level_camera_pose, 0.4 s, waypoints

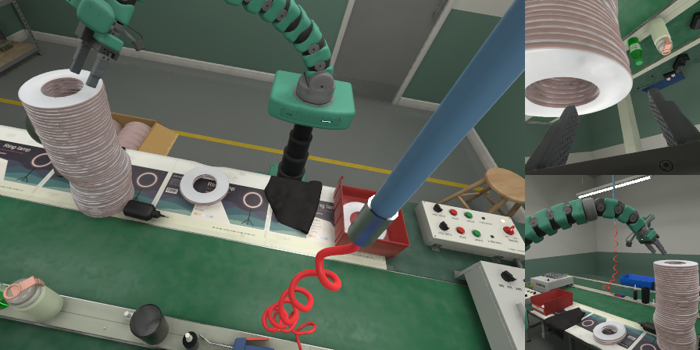R -405 375 617, -45 74 -50, 74 0 -67, 73. Camera 860, 8 75 66, 99 -11 0
R399594404455574450574500433073

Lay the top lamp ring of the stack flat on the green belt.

R393601396455574450574500433073
